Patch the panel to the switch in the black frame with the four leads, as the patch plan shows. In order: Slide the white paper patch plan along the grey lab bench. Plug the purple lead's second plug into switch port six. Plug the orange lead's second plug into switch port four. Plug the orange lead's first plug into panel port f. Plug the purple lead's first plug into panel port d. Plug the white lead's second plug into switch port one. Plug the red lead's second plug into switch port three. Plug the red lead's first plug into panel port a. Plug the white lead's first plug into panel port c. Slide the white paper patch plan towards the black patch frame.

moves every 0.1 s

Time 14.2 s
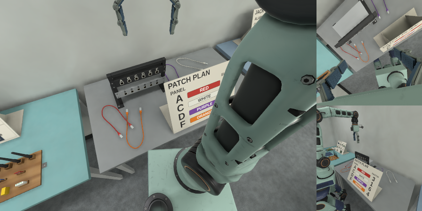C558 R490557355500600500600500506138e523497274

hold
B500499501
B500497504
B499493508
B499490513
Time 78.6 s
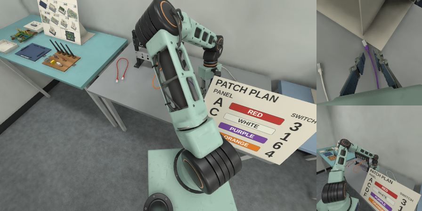C558 R568649361514594468408500460030e498542334

R500500501
hold
hold
hold
R501501499500499500496
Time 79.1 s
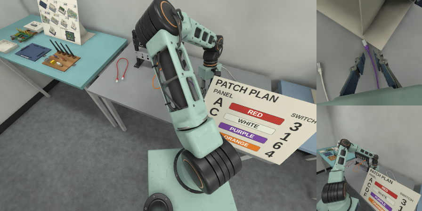C558 R568649361514594468409500459030e498542334

R502502498500498500500
R502503497500497500500
R502504497501496500500
R502504497501496500500
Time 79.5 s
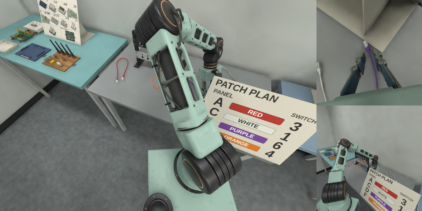C558 R569650360515594470411500455026e498541334

R502504497500497500500
R502504497500497500500
R502504496500497500500
R502503496500496500500
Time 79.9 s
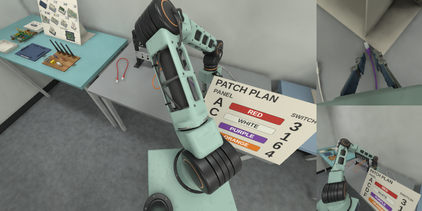C558 R570652358517594471413500451026e498541333

R503503497500496500500
R503504497e498503501
R502504497500499500500
R501504497
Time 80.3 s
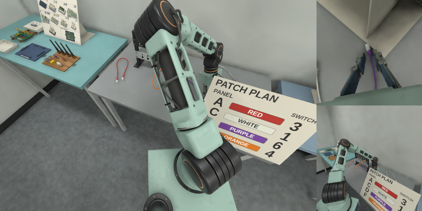C558 R571653357518594471415500448026e498542334

R502503496
R502503495
R502503496
R501504498
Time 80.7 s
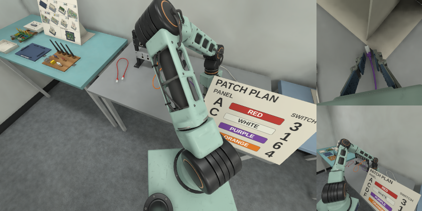C558 R571654356517594471415500448026e498541334

R500500500
R500500499
hold
hold
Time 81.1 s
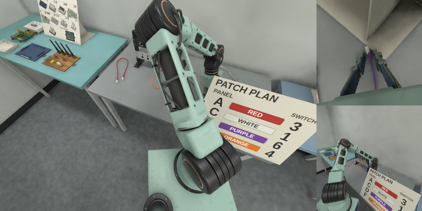C558 R571654355517594471415500448026e498541334

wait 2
R501500500500500500474
hold
R501500500
hold
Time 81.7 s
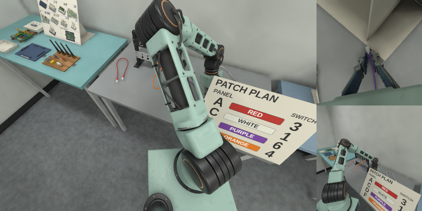C558 R572654355517594471415500448013e498541334

hold
hold
hold
hold
R498497501500498500500
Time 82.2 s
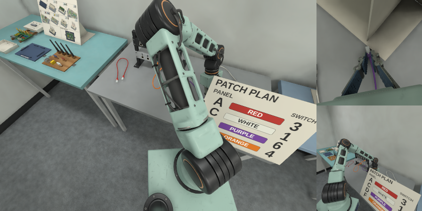C558 R572654355517594471415500448012e498541334

R496493503500495500500
R489490508500487499500
R480489515499477499500
R469491523499466498500
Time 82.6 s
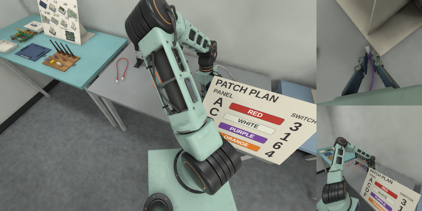C558 R565650360525594476431500427012e494538329

R462494529499459498500
R458495531500457498500
R457493532501458498500
R458484529501462499500
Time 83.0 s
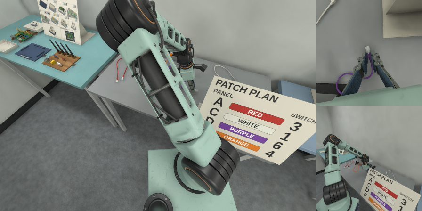C558 R547647373538593497488502401012e484532316

R461474526501466499500
R465464523501471500500
R469458519501475500500
R471453518501477499500
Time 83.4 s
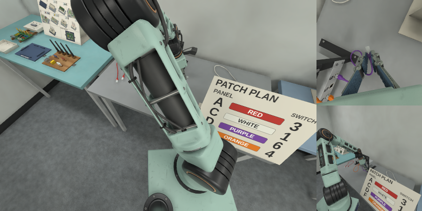C558 R532630383536592515531504405012e484521303

R472453516501479499500
R471453516500480499500
R470453515500479500500
R468455516501478500500
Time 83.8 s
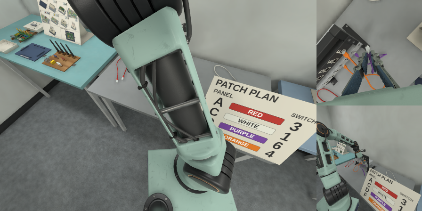C558 R519610389530592527560504420012e491511292

R466460516501477500500
R461472517501474499500e511492490
R455482518502471500500e508495496
R457495518502472500500e507497501
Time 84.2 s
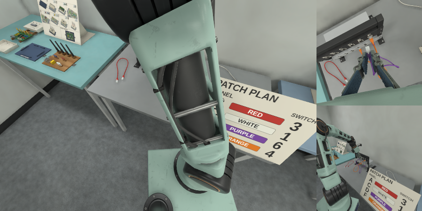C558 R502599397517591538586505450012e496507287

R464504518503475500500
R479513517503481500500
R492518514504488500500
R501521512504494500500
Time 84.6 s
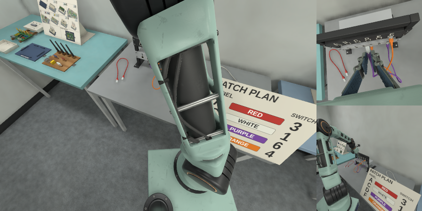C558 R494605403508589545596505473012e497508291

R505521510504497499500
R505516508503498499500
R503510505502499499500
R502504503
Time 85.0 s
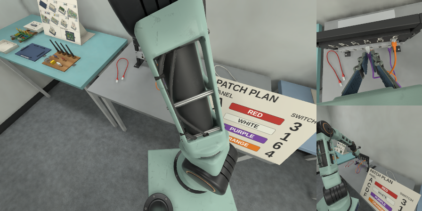C558 R495610407508587549597505476012e496510294

hold
hold
hold
R501501500
R502501502500499500500
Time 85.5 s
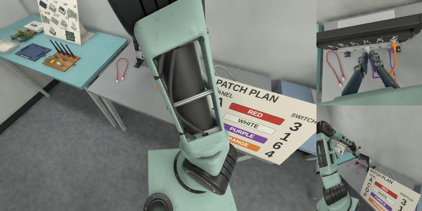C558 R496611407508587549597505475012e496510295

R502502504
R501502504
R501502503
R501502503
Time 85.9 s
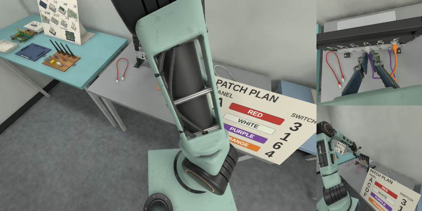C558 R496611408508587549597505476012e496510296

R501502503
R501502503
R501502503
R501502503
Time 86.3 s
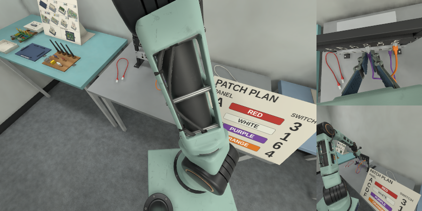C558 R497612410508587549597505476012e496511298

R500500500
hold
hold
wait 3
R501500500
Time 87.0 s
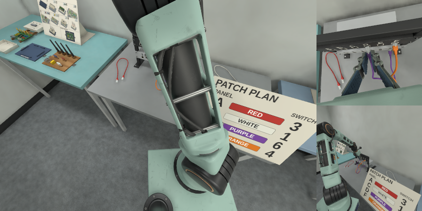C558 R497612409508587549597505476012e496511298

R502501500499500501500
R502500501495503502500
R501498503491506503500
R500498504490508503500
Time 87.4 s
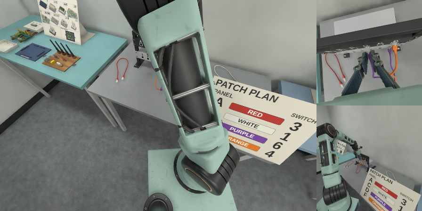C558 R497611410507591541595506470012e497512301

R500498504491507503500
R500499503494504503500
hold
hold
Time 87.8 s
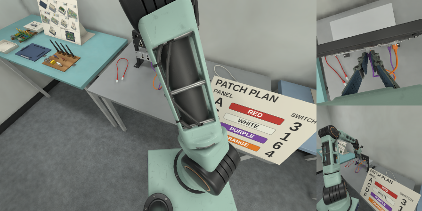C558 R496611411506594534594506465012e496515305

hold
R501499502496503501500
R501498504492504502500
R502499506494503502500
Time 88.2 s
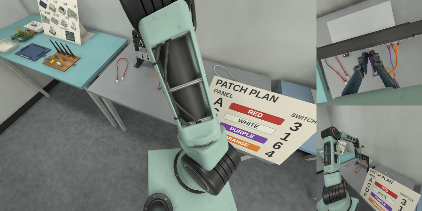C558 R497610412506596527592505462012e496517308

R503500506
R503500505
R503500505
R503500506
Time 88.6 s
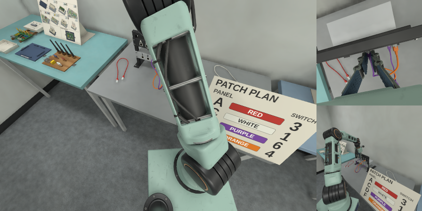C558 R497610414505596526592505461012e497519312

R504500506
hold
R503500505
R502500502
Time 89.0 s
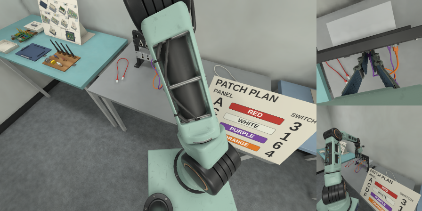C558 R497610414505597525592505461012e497519312

R500500499
R500500498
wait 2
R500500500
hold
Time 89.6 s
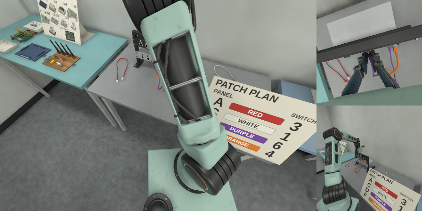C558 R497610414505596526592506461012e497518311

hold
hold
R500500499500500500518
hold
hold
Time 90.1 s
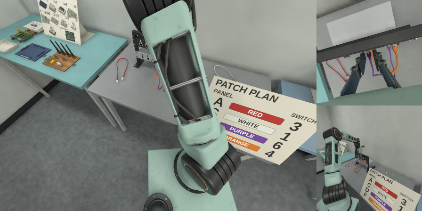C558 R497610413505596526592506461030e497518311

hold
R499498499
R499494496
R501489491
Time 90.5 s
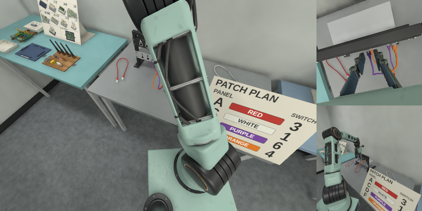C558 R497608412505596526592506461030e497518310

R505484484500498499500
R515483477500496499500
R530485469500493499500
R544492466501491499500
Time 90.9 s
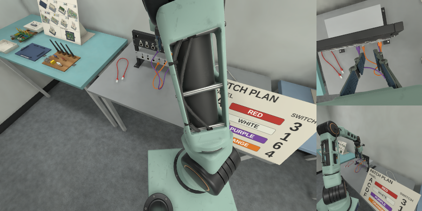C558 R506602401504596527595505469030e503509300

R552502467501490499500
R554513473500490499500
R554525481500490498500
R556531486500490498500
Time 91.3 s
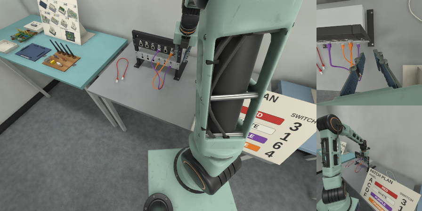C558 R530610391501596530599503484030e516503292

R558531490500490499500
R561528491500489499500
R562523492500488498500
R565519492501488498500e525507518
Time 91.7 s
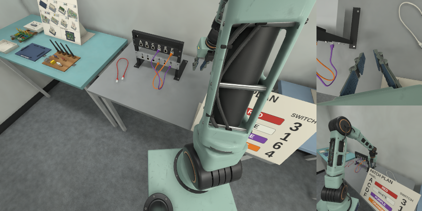C558 R556621387498595530600502501030e527504299

R565518491501488499500
R564518490501488499500
R565518489502488499500
R565519488502488499500
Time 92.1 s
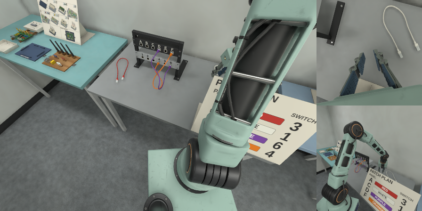C558 R585629383493595532598502518030e541509307

R564519488501488499500
R562520489501488499500
R556521491502490499500e539524514
R547523493502492499500
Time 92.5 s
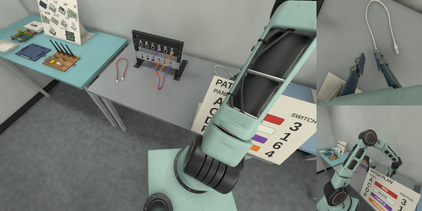C558 R610638379488594532594501534030e560518314

R530526499501494499500
R514525504500497499500
R503519506
R500512504
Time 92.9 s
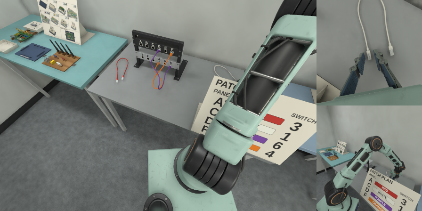C558 R616647380487594531592500538030e569527318

R499505501501500499500
hold
hold
hold
R500501501
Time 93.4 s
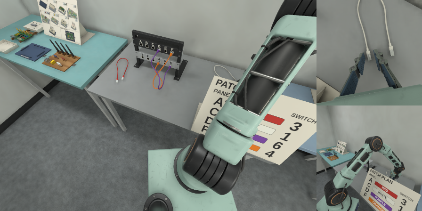C558 R616648380487594532592499539030e569527318

R499503501500501500500
R498505501
R498505501499502500500
R499505501
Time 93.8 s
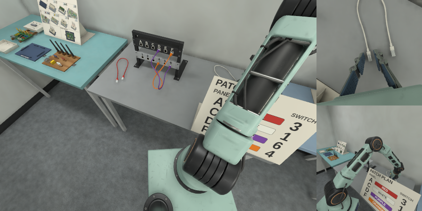C558 R615649381488594532593499537030e569528319

R498505501500501500500
R498506501500502500500
R498506501
R498505501500501500500
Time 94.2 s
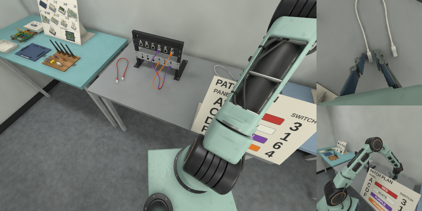C558 R614652381489594532594500535030e569529320

R499505501
R499505501
R499504503
R499503503
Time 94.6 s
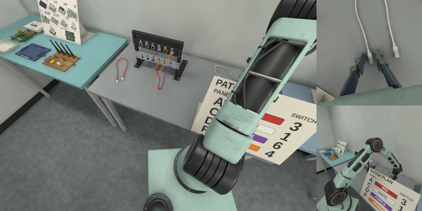C558 R614654382489594532594500534030e569529321

R500500500
hold
hold
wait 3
R500500500500500500470
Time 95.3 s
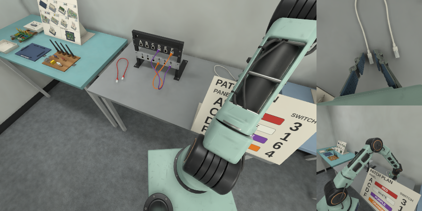C558 R614654382489594532594500534030e569529321

hold
hold
hold
hold
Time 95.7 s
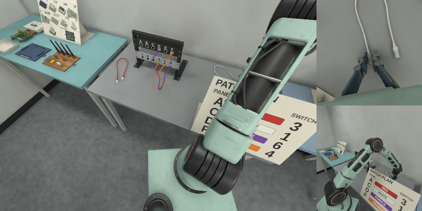C558 R614654382489594532594500534012e569529321

hold
hold
hold
R498497502500505500500
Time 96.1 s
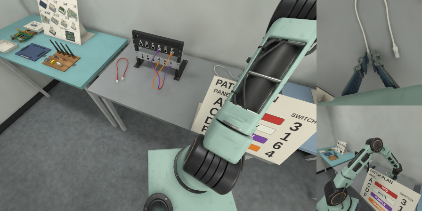C558 R614654382489594532594500533012e569529321

R495493503500511500500
R490490505500519500500
R484489507500526500500
R477490509500531500500
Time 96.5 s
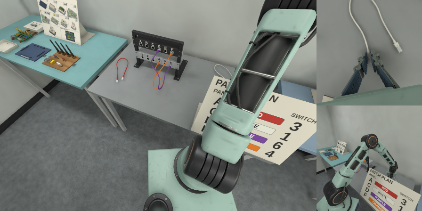C558 R608650384500594534600500502012e561525321

R473492508499533500500
R468495507499535500500
R462497507500535500500
R456499505500532500500
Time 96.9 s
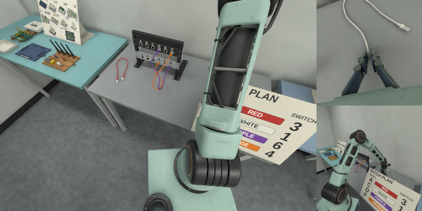C558 R593648387516594530588500452012e539521324

R452500503500530500500e426510509
R449500501500526500500
R448500500500521499500
R447502498500518500500
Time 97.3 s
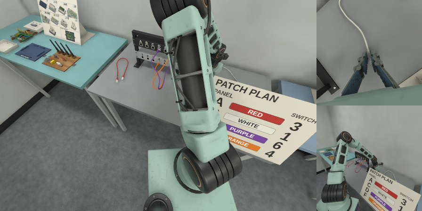C558 R571648387526594522565500424012e508525325

R446503497500516500500
R449504495500513500500
R453505495500511500500
R461506496500508501500e465516488
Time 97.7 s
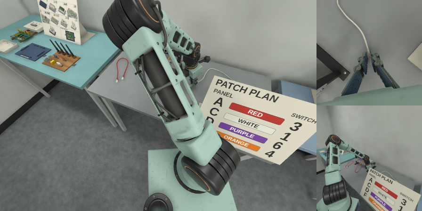C558 R550649385530594517550500413012e486532319

R469506497500505501500e474513490
R478507496500504501500e484508493
R484507495
R489506496
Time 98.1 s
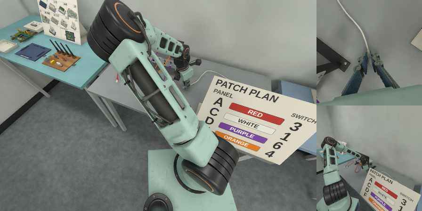C558 R541652383530594515545500411012e477536315

R493504498500501500500
R497503499
R499501500
hold
hold
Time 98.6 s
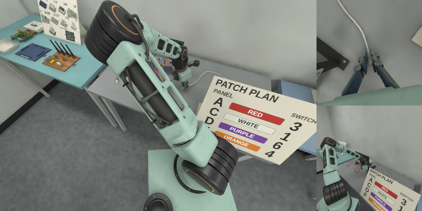C558 R540653383530594515545500411012e476537315

R500500500
R500501500500500500518
hold
hold
hold
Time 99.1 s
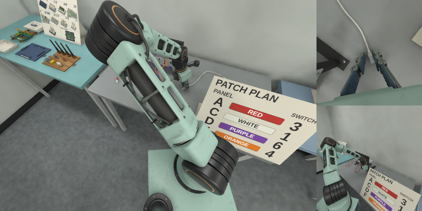C558 R540653383530594515545500411030e476537315

hold
R498495499
R497490498500499500500
R496485496499492501500
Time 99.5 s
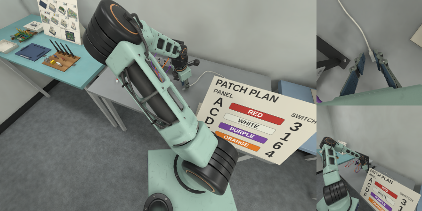C558 R539651382530594515545500411030e476536313

R497483495498484502500
R500486495496472504500
R503490495494460506500
R506494498493453506500e563466503
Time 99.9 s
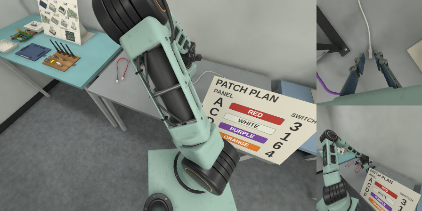C558 R539645380517597520577499436030e492521310

R506496500492450504500
R505497502493449502500
R505498502494448501500
R505499502496448500500
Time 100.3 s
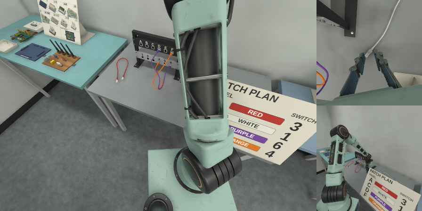C558 R541644381499599516600500507030e513514313

R504500502498449500500e528500508
R504500501500448501500e527501507
R504501502501448502500
R505502503502448504500
